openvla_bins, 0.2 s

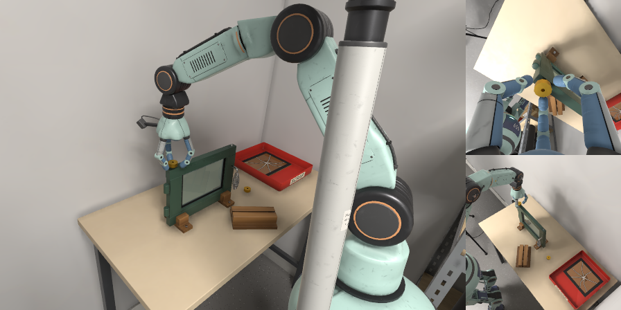R -181 22 864, -10 88 46, 54 -34 77, 40, tips 0 -28 147, 24 14 146, -24 14 147. Base. Camera 1450, 11 -88 -46

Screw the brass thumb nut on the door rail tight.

128 128 128 136 48 87 72 128 128 128 128 128 128 128 128 128 128 128 128
